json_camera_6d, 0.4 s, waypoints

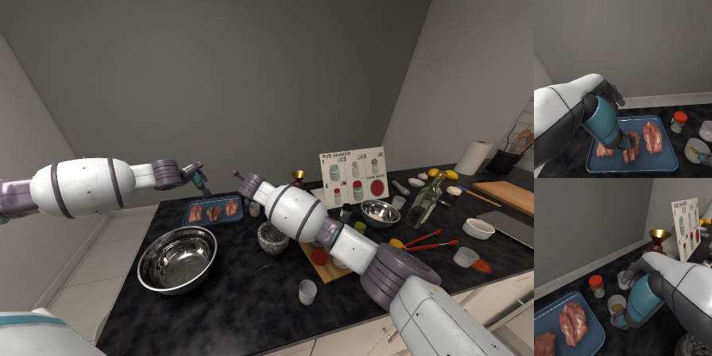R -55 97 858, -35 56 75, 71 -37 60, 73, tips 21 11 154, 30 104 155, 6 105 154. L -276 38 798, 34 57 75, 46 59 -66, 73, tips 22 -11 154, 30 -105 155, 6 -104 155. Base. Camera 1555, 0 -86 -51
{"right": {"position": [-0.055, 0.097, 0.858], "rotation": [-0.615, -0.743, 0.264, 0.706, -0.370, 0.604], "gripper": 0.073, "thumb": [0.021, 0.011, 0.154], "index": [0.030, 0.104, 0.155], "middle": [0.006, 0.105, 0.154]}, "left": {"position": [-0.276, 0.038, 0.798], "rotation": [0.820, -0.569, 0.064, 0.461, 0.589, -0.663], "gripper": 0.073, "thumb": [0.022, -0.011, 0.154], "index": [0.030, -0.105, 0.155], "middle": [0.006, -0.104, 0.155]}, "base": [0.000, 0.000, 0.000]}

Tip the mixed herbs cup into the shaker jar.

{"right": {"position": [-0.066, 0.129, 0.897], "rotation": [-0.614, -0.743, 0.265, 0.707, -0.369, 0.603], "gripper": 0.073, "thumb": [0.021, 0.011, 0.154], "index": [0.030, 0.104, 0.155], "middle": [0.006, 0.105, 0.154]}, "left": {"position": [-0.276, 0.037, 0.798], "rotation": [0.820, -0.569, 0.064, 0.461, 0.589, -0.663], "gripper": 0.073, "thumb": [0.022, -0.011, 0.154], "index": [0.030, -0.105, 0.155], "middle": [0.006, -0.105, 0.155]}, "base": [0.000, 0.000, 0.000]}
